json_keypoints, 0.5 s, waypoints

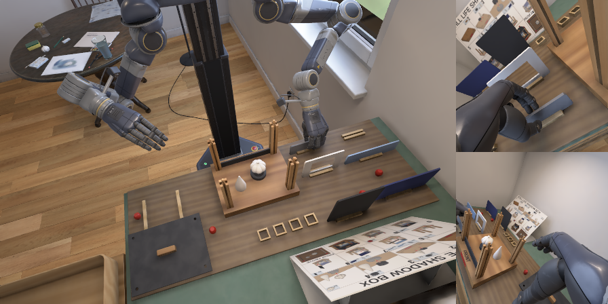R 410 -274 1157, 13 39 -91, 78 53 34, 96, tips 15 -12 123, 21 106 124, 4 106 125, -13 107 122, -28 104 102. L 433 247 906, 1 0 -100, -100 1 -1, 18, tips 15 -31 124, 23 -63 125, 7 -64 125, -10 -40 66, -22 -40 59. Base. Camera 953 -127 1708, -59 7 -80, 27 95 -12
{"right": {"points": [394.4, -320.6, 1266.3, 365.1, -305.2, 1137.2, 455.1, -243.4, 1176.3], "thumb": [15.0, -12.0, 123.1], "index": [21.1, 105.6, 124.2], "middle": [4.0, 106.3, 125.3], "ring": [-12.5, 106.7, 121.6], "little": [-28.1, 104.4, 102.2]}, "left": {"points": [431.4, 246.3, 1025.8, 413.5, 246.8, 905.6, 451.5, 246.5, 906.0], "thumb": [15.3, -30.5, 124.4], "index": [23.3, -63.2, 125.2], "middle": [6.6, -63.8, 124.9], "ring": [-10.1, -40.2, 65.8], "little": [-21.6, -39.5, 59.1]}, "base": [0.0, 0.0, 0.000]}

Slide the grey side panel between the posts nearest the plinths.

{"right": {"points": [394.5, -320.6, 1266.3, 365.2, -305.2, 1137.2, 455.2, -243.3, 1176.2]}, "left": {"points": [431.6, 246.4, 1025.9, 421.7, 246.9, 905.8, 443.6, 246.7, 906.0], "thumb": [15.4, -39.2, 124.5], "index": [23.4, -56.2, 125.2], "middle": [6.6, -55.9, 124.9], "ring": [-10.2, -41.0, 65.8], "little": [-21.3, -39.5, 58.5]}, "base": [-0.2, -0.2, 0.000]}
